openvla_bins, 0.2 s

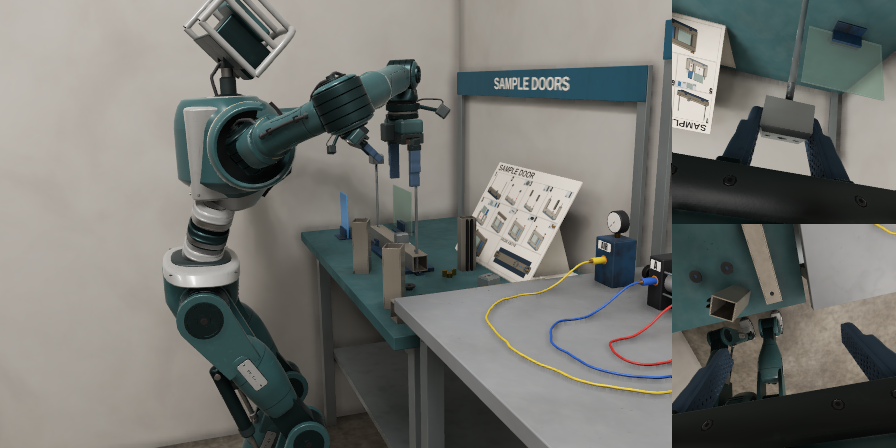R 143 -100 1358, 4 97 22, 24 21 -95, 110. L 129 -214 2067, 72 62 32, -24 -21 95, 42. Base. Camera 546, -4 -97 -22

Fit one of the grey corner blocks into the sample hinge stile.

128 128 128 128 128 128 255 129 144 132 128 128 128 76 128 128 128
